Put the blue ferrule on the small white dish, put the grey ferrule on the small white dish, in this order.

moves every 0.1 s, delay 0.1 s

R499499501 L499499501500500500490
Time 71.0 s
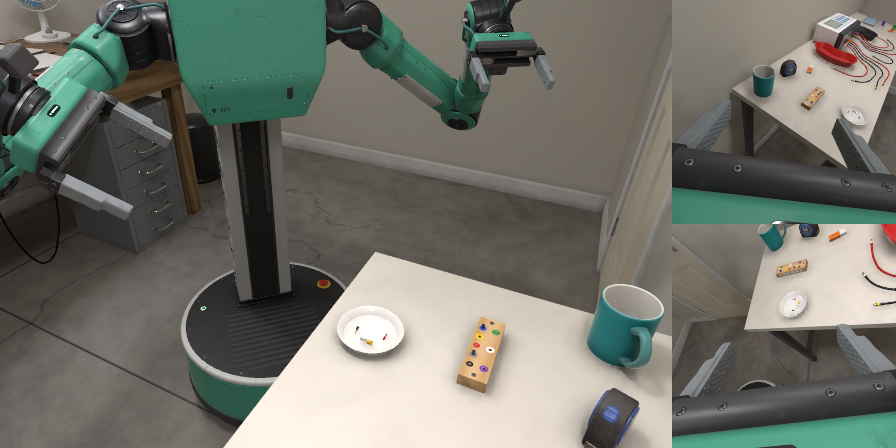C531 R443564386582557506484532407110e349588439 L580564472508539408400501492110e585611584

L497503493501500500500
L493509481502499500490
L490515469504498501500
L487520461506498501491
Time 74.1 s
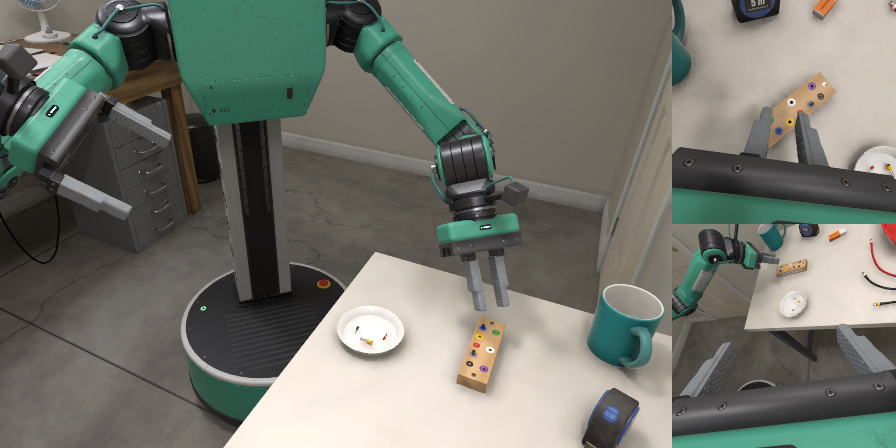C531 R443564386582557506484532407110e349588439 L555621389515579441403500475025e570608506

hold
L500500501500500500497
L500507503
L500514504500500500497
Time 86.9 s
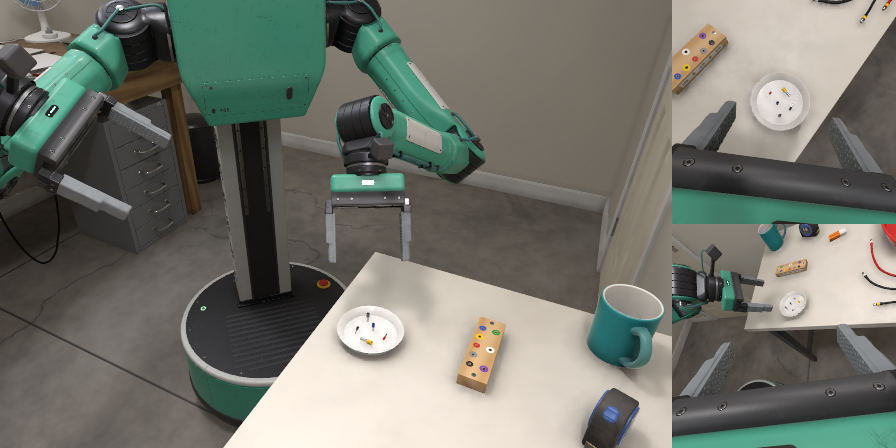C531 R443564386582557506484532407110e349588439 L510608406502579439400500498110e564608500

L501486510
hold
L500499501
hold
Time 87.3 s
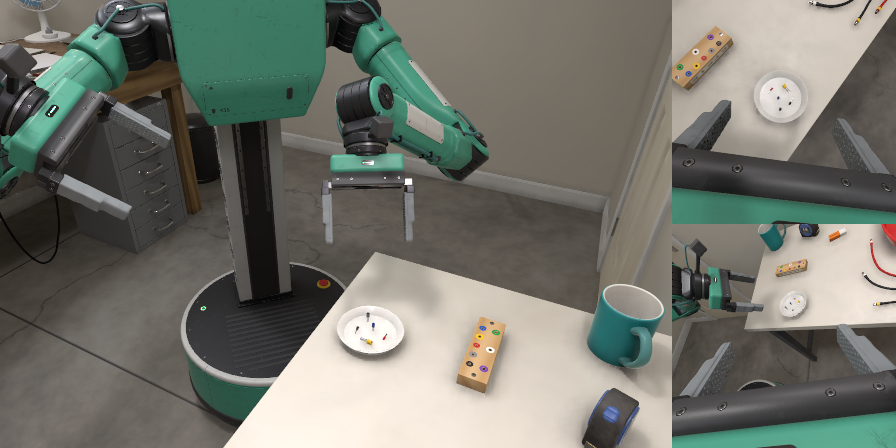C531 R443564386582557506484532407110e349588439 L510605408502579439400501498110e565607500

hold
hold
hold
hold
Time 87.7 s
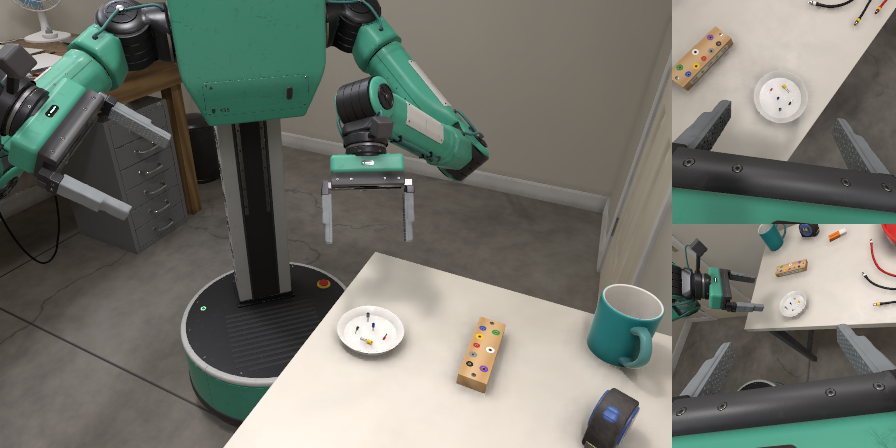C531 R443564386582557506484532407110e349588439 L510605408502579439400501498110e565607500

hold
hold
hold
hold
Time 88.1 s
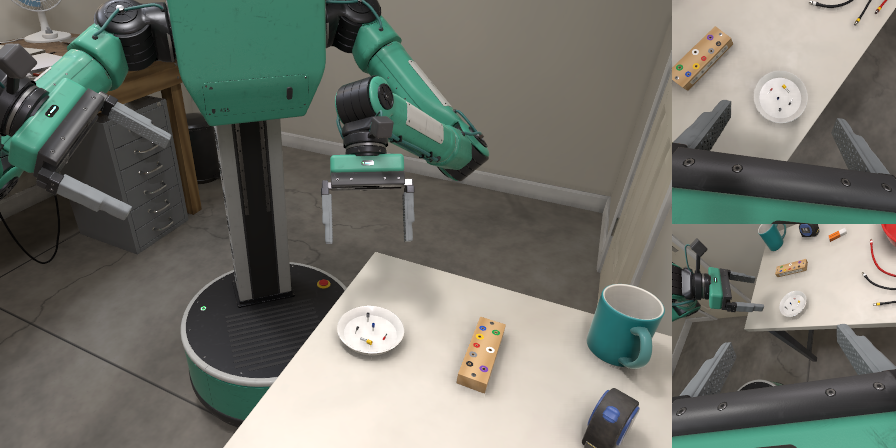C531 R443564386582557506484532407110e349588439 L510605408502579439400501498110e565607500

done
